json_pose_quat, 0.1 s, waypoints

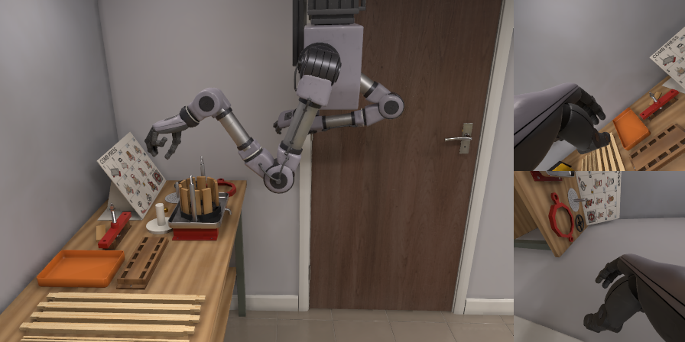R 158 -392 288, -6 -78 -63, 100 -9 2, 58, tips 15 11 125, 24 83 126, 5 83 125, -11 40 66, -27 38 60. L 509 288 410, 30 6 -95, -96 1 -30, 22, tips 15 -28 124, 22 -66 126, 5 -65 125, -11 -40 66, -27 -37 60. Base. Camera 74 1477 815, 11 -93 -36, -99 -11 -3
{"right": {"position": [0.158, -0.392, 0.288], "rotation": [0.298, 0.669, 0.605, -0.312], "gripper": 0.058, "thumb": [0.015, 0.011, 0.125], "index": [0.024, 0.083, 0.126], "middle": [0.005, 0.083, 0.125], "ring": [-0.011, 0.040, 0.066], "little": [-0.027, 0.038, 0.060]}, "left": {"position": [0.509, 0.288, 0.410], "rotation": [0.127, -0.700, 0.698, -0.084], "gripper": 0.022, "thumb": [0.015, -0.028, 0.124], "index": [0.022, -0.066, 0.126], "middle": [0.005, -0.065, 0.125], "ring": [-0.011, -0.040, 0.066], "little": [-0.027, -0.037, 0.060]}, "base": [0.000, 0.000, 0.000]}

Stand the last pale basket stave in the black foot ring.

{"right": {"position": [0.158, -0.391, 0.287], "rotation": [0.298, 0.667, 0.608, -0.311], "thumb": [0.015, 0.010, 0.125], "ring": [-0.011, 0.041, 0.066]}, "left": {"position": [0.508, 0.288, 0.410], "rotation": [0.128, -0.698, 0.700, -0.085], "gripper": 0.023}, "base": [0.008, -0.013, 0.128]}
